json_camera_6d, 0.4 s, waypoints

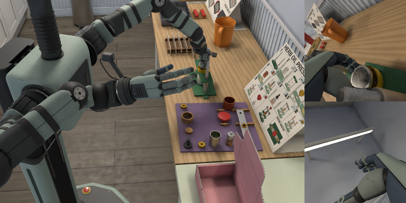R 61 -72 736, 87 -40 29, 40 21 -89, 81, tips 13 -10 103, 18 89 104, 3 90 105, -11 90 102. L 254 -186 1594, 1 76 65, -44 59 -68, 46, tips 13 -11 105, 20 -70 105, 5 -70 105, -9 -36 47. Base. Camera 1032, -1 -76 -65
{"right": {"position": [0.061, -0.072, 0.736], "rotation": [-0.298, -0.890, -0.344, 0.398, 0.211, -0.893], "gripper": 0.081, "thumb": [0.013, -0.010, 0.103], "index": [0.018, 0.089, 0.104], "middle": [0.003, 0.090, 0.105], "ring": [-0.011, 0.090, 0.102]}, "left": {"position": [0.254, -0.186, 1.594], "rotation": [0.899, 0.276, -0.341, -0.439, 0.587, -0.680], "gripper": 0.046, "thumb": [0.013, -0.011, 0.105], "index": [0.020, -0.070, 0.105], "middle": [0.005, -0.070, 0.105], "ring": [-0.009, -0.036, 0.047]}, "base": [0.000, 0.000, 0.000]}

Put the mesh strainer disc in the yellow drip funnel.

{"right": {"position": [0.060, -0.072, 0.735], "rotation": [-0.300, -0.890, -0.344, 0.397, 0.212, -0.893], "gripper": 0.081, "thumb": [0.013, -0.010, 0.103], "index": [0.018, 0.089, 0.104], "middle": [0.003, 0.090, 0.105], "ring": [-0.011, 0.090, 0.102]}, "left": {"position": [0.254, -0.186, 1.591], "rotation": [0.898, 0.275, -0.343, -0.439, 0.588, -0.679], "gripper": 0.031, "thumb": [0.014, -0.026, 0.103], "index": [0.019, -0.062, 0.105], "middle": [0.005, -0.062, 0.103], "ring": [-0.008, -0.035, 0.047]}, "base": [0.000, 0.000, 0.000]}
